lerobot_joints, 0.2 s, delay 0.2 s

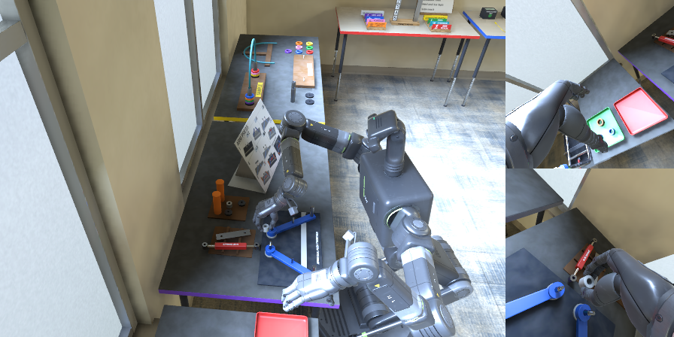R joints 117 21 -106 112 64 -77 97, 499 -20 138, 0 0 -100, 100 -3 0, 18, tips 15 29 124, 23 62 125, 6 61 126, -10 42 56, -22 42 51. L joints 111 76 -55 91 91 -99 4, 451 461 371, 0 0 -100, -98 21 0, 96, tips 15 12 123, 21 -106 124, 4 -106 125, -13 -107 122, -28 -104 102. Torso joints 186. Base. Camera 664 1043 1313, -8 -77 -63, -99 10 0
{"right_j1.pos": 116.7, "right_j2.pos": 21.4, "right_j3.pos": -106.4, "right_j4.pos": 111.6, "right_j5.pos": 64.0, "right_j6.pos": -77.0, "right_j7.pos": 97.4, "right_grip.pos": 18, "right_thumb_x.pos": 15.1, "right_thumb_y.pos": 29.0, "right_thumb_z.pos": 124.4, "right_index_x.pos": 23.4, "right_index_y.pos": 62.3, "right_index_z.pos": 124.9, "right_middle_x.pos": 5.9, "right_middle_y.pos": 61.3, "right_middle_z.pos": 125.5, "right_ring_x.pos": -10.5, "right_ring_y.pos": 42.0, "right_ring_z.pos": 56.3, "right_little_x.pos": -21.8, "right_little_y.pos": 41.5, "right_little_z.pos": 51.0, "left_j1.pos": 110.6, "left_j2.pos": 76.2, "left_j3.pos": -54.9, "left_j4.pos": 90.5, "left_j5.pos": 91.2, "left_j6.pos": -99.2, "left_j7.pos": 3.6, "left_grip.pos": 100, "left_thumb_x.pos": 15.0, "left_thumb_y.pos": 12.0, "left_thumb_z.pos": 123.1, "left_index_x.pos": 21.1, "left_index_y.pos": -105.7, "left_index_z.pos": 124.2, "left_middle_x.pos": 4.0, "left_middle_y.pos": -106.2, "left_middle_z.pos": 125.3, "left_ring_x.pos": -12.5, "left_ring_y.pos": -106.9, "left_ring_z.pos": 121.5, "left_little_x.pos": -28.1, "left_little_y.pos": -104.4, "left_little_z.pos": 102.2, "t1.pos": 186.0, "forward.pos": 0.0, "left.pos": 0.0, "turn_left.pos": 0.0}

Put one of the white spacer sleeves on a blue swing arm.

{"right_j1.pos": 114.7, "right_j2.pos": 12.4, "right_j3.pos": -107.7, "right_j4.pos": 108.6, "right_j5.pos": 64.2, "right_j6.pos": -83.0, "right_j7.pos": 110.6, "right_grip.pos": 3, "right_thumb_x.pos": 16.4, "right_thumb_y.pos": 46.7, "right_thumb_z.pos": 119.3, "right_index_x.pos": 22.7, "right_index_y.pos": 55.1, "right_index_z.pos": 123.0, "right_middle_x.pos": 5.6, "right_middle_y.pos": 52.8, "right_middle_z.pos": 122.1, "right_ring_x.pos": -10.0, "right_ring_y.pos": 41.6, "right_ring_z.pos": 56.9, "right_little_x.pos": -21.4, "right_little_y.pos": 41.5, "right_little_z.pos": 50.9, "left_j1.pos": 110.8, "left_j2.pos": 76.0, "left_j3.pos": -54.8, "left_j4.pos": 90.6, "left_j5.pos": 91.2, "left_j6.pos": -99.3, "left_j7.pos": 3.8, "left_grip.pos": 100, "left_thumb_x.pos": 15.0, "left_thumb_y.pos": 12.0, "left_thumb_z.pos": 123.1, "left_index_x.pos": 21.1, "left_index_y.pos": -105.7, "left_index_z.pos": 124.2, "left_middle_x.pos": 4.0, "left_middle_y.pos": -106.2, "left_middle_z.pos": 125.3, "left_ring_x.pos": -12.5, "left_ring_y.pos": -106.9, "left_ring_z.pos": 121.5, "left_little_x.pos": -28.1, "left_little_y.pos": -104.4, "left_little_z.pos": 102.2, "t1.pos": 185.6, "forward.pos": 0.1, "left.pos": 0.0, "turn_left.pos": 0.0}
